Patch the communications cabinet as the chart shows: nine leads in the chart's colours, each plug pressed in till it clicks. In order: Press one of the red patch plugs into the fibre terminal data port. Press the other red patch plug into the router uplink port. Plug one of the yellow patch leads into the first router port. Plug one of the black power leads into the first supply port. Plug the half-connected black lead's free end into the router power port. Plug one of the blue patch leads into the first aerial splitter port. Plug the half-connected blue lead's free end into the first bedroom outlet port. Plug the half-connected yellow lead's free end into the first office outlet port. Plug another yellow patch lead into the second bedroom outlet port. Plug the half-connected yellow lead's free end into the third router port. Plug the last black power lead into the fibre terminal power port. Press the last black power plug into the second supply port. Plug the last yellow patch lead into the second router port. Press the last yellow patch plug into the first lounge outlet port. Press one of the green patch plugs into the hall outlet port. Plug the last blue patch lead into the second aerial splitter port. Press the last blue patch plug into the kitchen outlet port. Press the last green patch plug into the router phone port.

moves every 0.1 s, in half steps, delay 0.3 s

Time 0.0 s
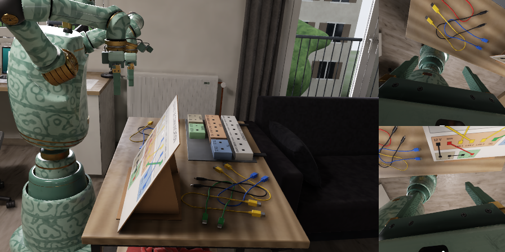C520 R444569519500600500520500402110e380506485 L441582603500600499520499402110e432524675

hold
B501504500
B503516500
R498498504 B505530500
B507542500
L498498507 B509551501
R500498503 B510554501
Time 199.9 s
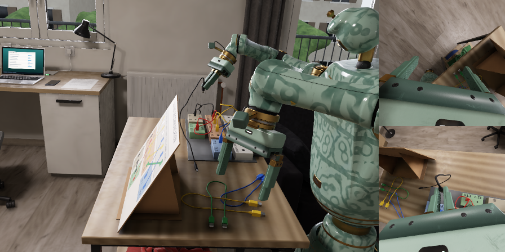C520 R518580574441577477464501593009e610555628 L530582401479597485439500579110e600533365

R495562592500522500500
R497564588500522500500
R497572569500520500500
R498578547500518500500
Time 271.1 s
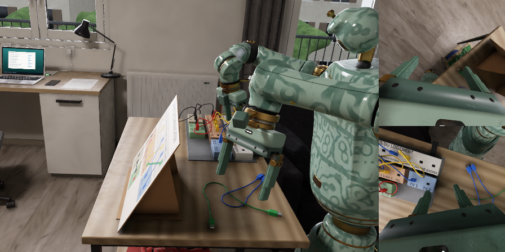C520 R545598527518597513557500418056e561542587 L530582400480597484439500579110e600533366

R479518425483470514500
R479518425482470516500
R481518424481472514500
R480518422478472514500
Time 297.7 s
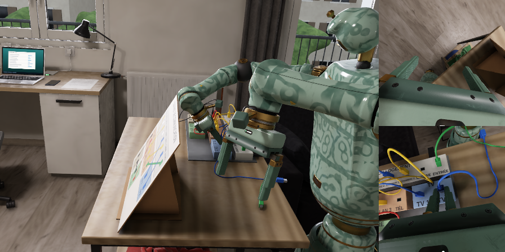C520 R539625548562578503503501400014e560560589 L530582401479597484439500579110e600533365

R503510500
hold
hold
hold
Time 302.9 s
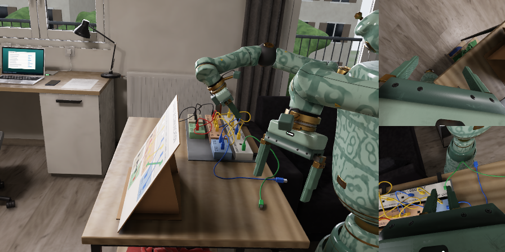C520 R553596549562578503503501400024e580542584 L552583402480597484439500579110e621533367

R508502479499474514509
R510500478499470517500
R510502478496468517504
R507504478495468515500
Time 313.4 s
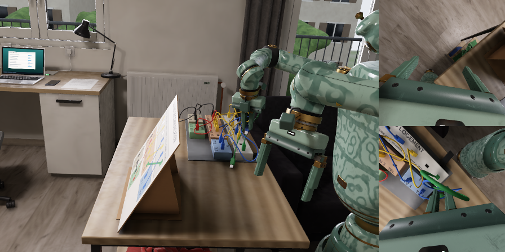C520 R560605542511598516585499447014e587545597 L552582402479597484439500579110e621533367

R498496537512532487500
R498496534511530488500
R498496534511530488500
R498500534509532486500
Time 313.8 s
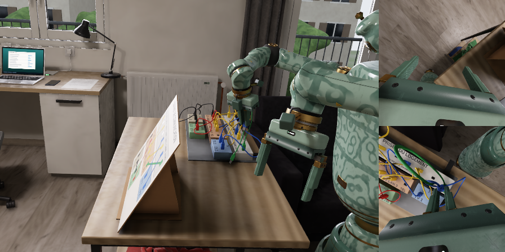C520 R559604551526594522566499425014e587544597 L552582402479597485439500579110e621533367

R498506531509532486500
R498512528508530485500
R501518523507532483500
R502526517507532483500
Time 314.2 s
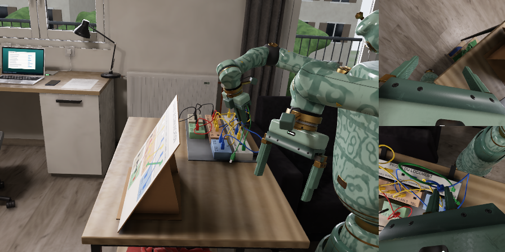C520 R558604558538590520548499412014e587543598 L552582402479597485439500579110e621533367

R502530509507530483500
R504532502504530486500
R504538499504530486500
R503544497502526487500
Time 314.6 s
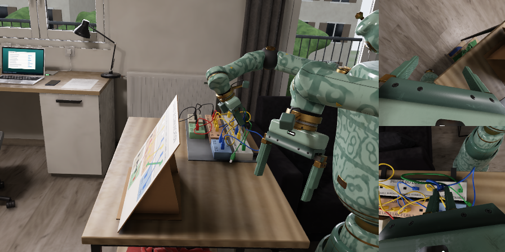C520 R558610562555582513523500403014e585548596 L552582402479597484439500579110e621533367

R502542496501516492500
R502536499
R501520502500502500500
R501506502
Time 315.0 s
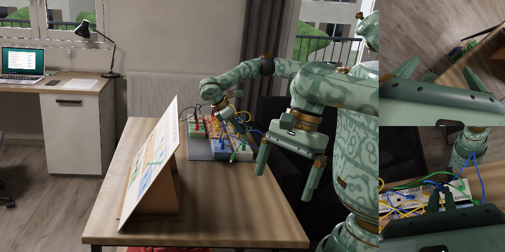C520 R559619562564576503504500400014e584556595 L552582402479597484439500579110e621533367

hold
hold
R500508500501500504500
R499514498501500507500
R500512500501500504500
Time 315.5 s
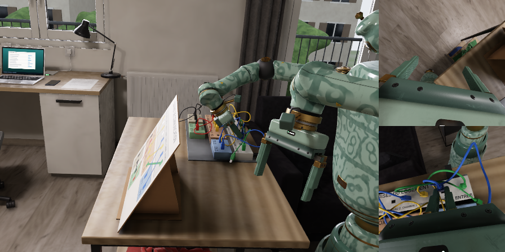C520 R559622562565576502503500400014e584558595 L552582402479597484439500579110e621533367

R500508500
R500508500
R502510499
R503510500
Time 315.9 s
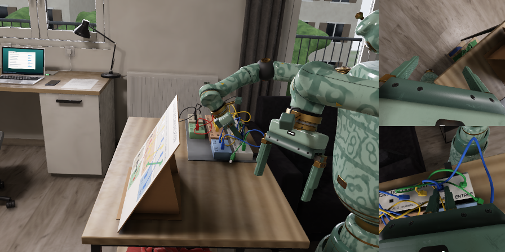C520 R559625562562578503503501400014e584559595 L552582402479597484439500579110e621533367

R503512500
hold
hold
hold
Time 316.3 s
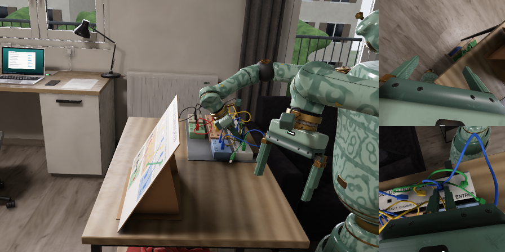C520 R559626562562578503503501400014e584560595 L552582402479597484439500579110e621533367

R503512500
R503520500
R506524500
R506524500
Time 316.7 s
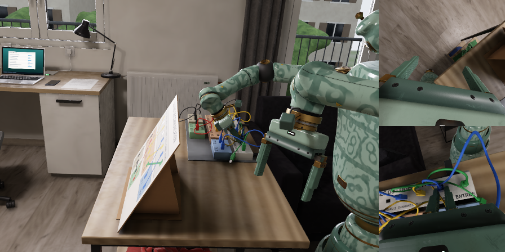C520 R559627562562578503503501400014e584561595 L552582402479597484439500579110e621533367

hold
R500500500500500500500
hold
hold
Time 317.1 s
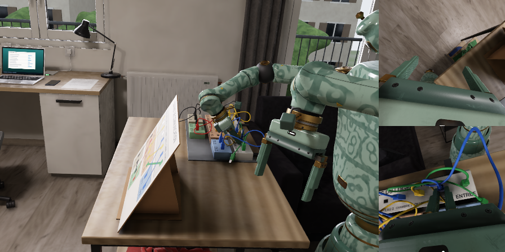C520 R559629562563578503503501400014e583562594 L552582401479597485439500579110e621533367

hold
hold
R500498500
R498494501
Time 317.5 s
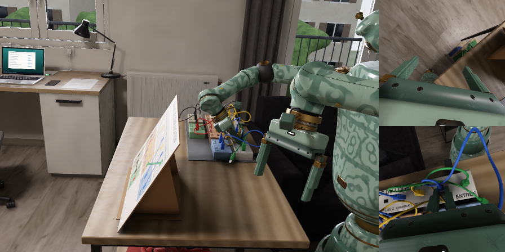C520 R559629562563578503503501400014e583561594 L552582402479597484439500579110e621533367

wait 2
R497498500
R497500500500500500510
R498500501500500500509
R500500500
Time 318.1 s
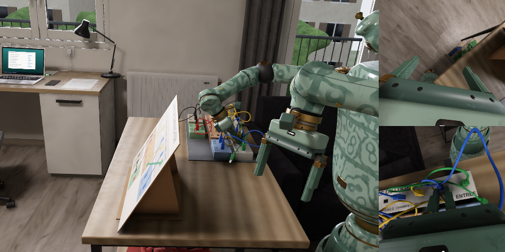C520 R559629562563578503503501400014e584561594 L552582402479597484439500579110e621533367

hold
R500496500
R489480499
R480458499
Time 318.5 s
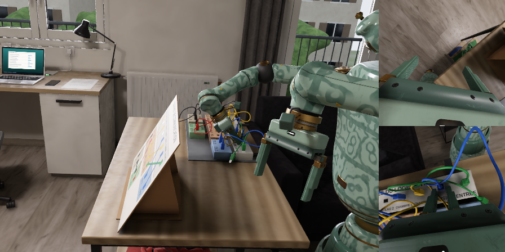C520 R558629562563578503503501400023e583561594 L552582402479597484439500579110e621533367

R477438499500498503500
R476426500500496506500
R483440502499488511500
R491462502497478518508
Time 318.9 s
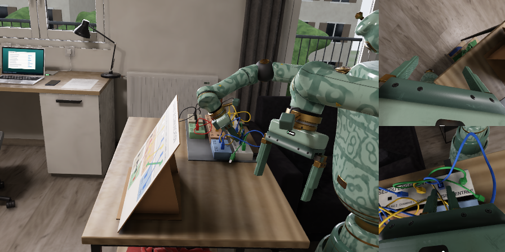C520 R556624562563578503503501400023e582559593 L552582402480597484439500579110e621533367

R493472504497474524500
R493472504497474524506
R494472500496474522500
R495474497493474522506
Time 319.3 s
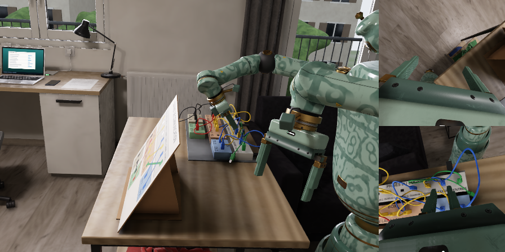C520 R552612562555583507512501401031e583550593 L552583402480597484439500579110e621533367

R493474492491474524500
R494476487490474522506
R496484480489474521500
R496494474489476521507
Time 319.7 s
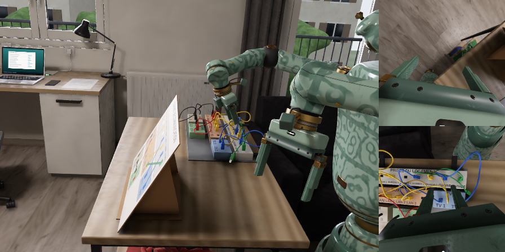C520 R550605562535593514534501406043e588544599 L552582402480597485439500579110e621533367

R499502472487476522500
R501506470486474520500
R499510472485474519500
R499514472485476519500
